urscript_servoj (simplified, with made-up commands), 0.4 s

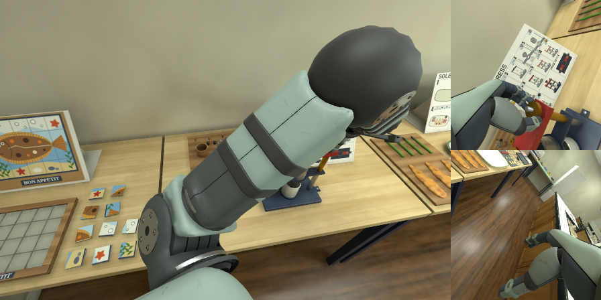R joints 167 21 31 130 52 -10 19, 443 -222 1182, 0 0 -100, 91 -42 0, 81, tips 13 -8 103, 20 86 105, 5 88 106, -9 34 55. L joints 141 -7 -10 94 20 -24 42, 574 327 1118, -1 0 -100, -57 -82 1, 21, tips 13 -21 104, 20 -55 105, 5 -53 105, -9 -34 53. Torso joints 818. Base. Head 65 46. Camera 87 72 1552, 29 63 -72, 91 -42 0
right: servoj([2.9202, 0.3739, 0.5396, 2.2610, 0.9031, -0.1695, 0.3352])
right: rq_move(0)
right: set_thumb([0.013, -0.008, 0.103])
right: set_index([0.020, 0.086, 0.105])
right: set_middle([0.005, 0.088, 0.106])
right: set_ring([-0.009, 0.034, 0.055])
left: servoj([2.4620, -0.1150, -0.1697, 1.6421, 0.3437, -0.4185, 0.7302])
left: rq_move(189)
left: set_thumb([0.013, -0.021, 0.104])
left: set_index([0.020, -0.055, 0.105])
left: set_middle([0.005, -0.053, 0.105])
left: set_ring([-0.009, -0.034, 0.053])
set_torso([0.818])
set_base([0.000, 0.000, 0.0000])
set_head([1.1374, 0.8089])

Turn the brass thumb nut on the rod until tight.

right: servoj([2.9182, 0.3745, 0.5378, 2.2587, 0.9025, -0.1681, 0.3329])
right: set_index([0.020, 0.088, 0.106])
right: set_middle([0.005, 0.088, 0.105])
right: set_ring([-0.009, 0.033, 0.055])
left: servoj([2.5519, 0.0649, -0.2681, 1.7544, -0.0607, -0.1556, 0.0820])
left: rq_move(239)
left: set_thumb([0.014, -0.039, 0.099])
left: set_index([0.019, -0.046, 0.102])
left: set_middle([0.005, -0.045, 0.102])
left: set_ring([-0.009, -0.034, 0.050])
set_base([0.000, 0.000, -0.0003])
